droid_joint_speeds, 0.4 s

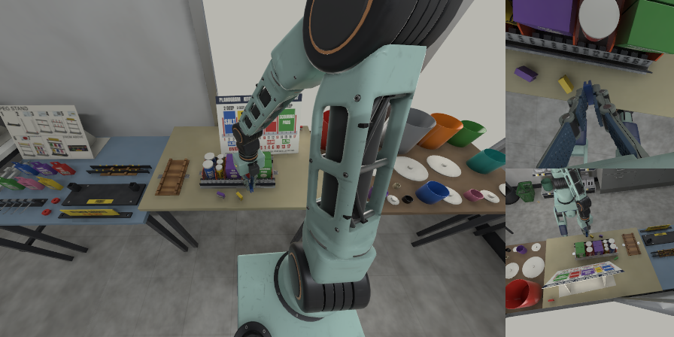R joints 1 21 22 128 -16 33 11, 378 116 890, 0 -1 -100, 38 -92 1, 12. Torso joints 347. Base. Camera -4 130 1477, 62 -4 -78, -7 -100 0

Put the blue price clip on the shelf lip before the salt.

[-0.25, 0.35, 0.32, -0.45, -0.36, 0.25, -0.66, 0.94, 0.001, 0.000, 0.000, 0.000]
